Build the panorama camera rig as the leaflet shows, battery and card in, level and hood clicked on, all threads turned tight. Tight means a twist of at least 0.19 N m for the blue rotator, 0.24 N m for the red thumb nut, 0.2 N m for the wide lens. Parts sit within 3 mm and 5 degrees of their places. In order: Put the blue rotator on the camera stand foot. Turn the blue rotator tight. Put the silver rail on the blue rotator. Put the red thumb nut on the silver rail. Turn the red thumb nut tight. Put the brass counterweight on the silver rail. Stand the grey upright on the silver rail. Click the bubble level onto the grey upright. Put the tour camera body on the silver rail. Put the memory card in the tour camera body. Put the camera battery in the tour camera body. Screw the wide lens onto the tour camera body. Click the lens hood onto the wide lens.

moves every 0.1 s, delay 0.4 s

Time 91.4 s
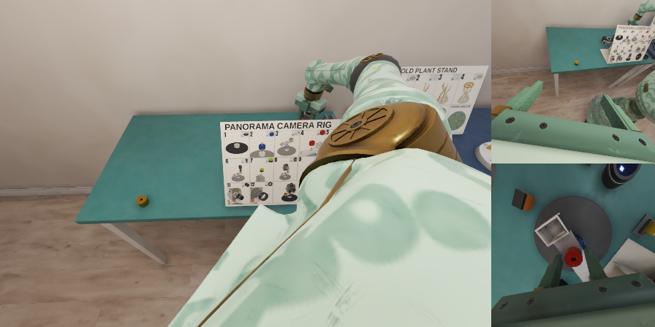C551 R561636417498600500582502443042e568553350 L364557233522565573595503469110e396551145 E446550

R499500500500486500460
R500499500500498500460
R499499500500501501468
hold
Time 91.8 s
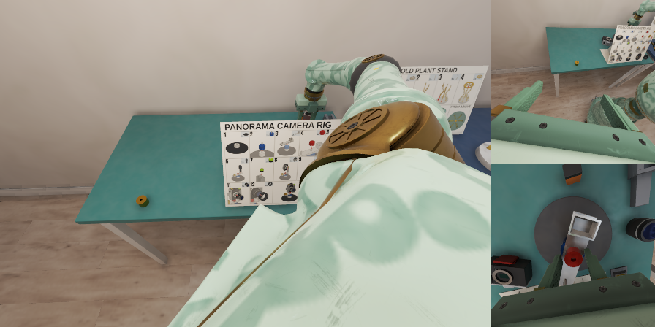C551 R561636417498600500599502511042e568554350 L364557233522565573595503469110e396551145 E446550

R499499500500504500500
R499500500500524500500
R499500500500545500500
R499500500500556500500
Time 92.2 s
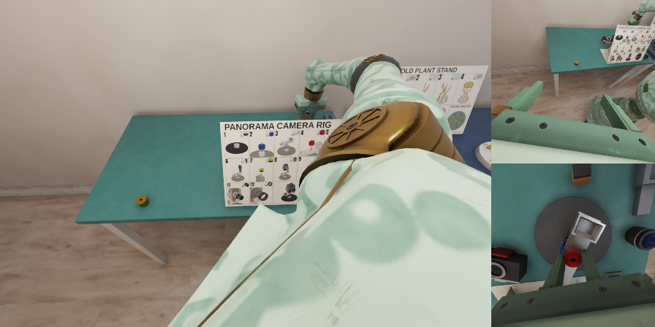C551 R561636417498600500599502513031e568553350 L364557233522565573595503469110e396551145 E446550

R499500500500559500500
R499500500500559500500e498495501
R499500500500559500500
R499500500500559499500
